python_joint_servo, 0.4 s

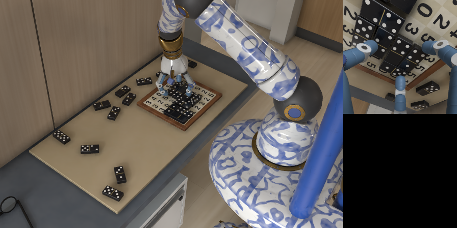R joints -17 51 -39 105 31 39 -36, 492 -138 48, -7 -16 -98, 100 -1 -7, 71, tips 0 -44 147, 37 22 147, -37 23 146. Torso joints 527. Base. Camera -147 835 995, 41 -61 -68, -80 -60 5
arm.servo_j([-0.299, 0.882, -0.679, 1.827, 0.543, 0.678, -0.626])
arm.gripper.move(0.071)
arm.move_thumb(0.000, -0.044, 0.147)
arm.move_index(0.037, 0.022, 0.147)
arm.move_middle(-0.037, 0.023, 0.146)
torso.move(0.527)
base.move(0.000, 0.000, 0.000)

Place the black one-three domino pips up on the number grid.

arm.servo_j([-0.312, 0.856, -0.697, 1.828, 0.523, 0.704, -0.616])
arm.gripper.move(0.072)
arm.move_thumb(0.000, -0.045, 0.147)
arm.move_index(0.038, 0.022, 0.147)
arm.move_middle(-0.038, 0.023, 0.146)
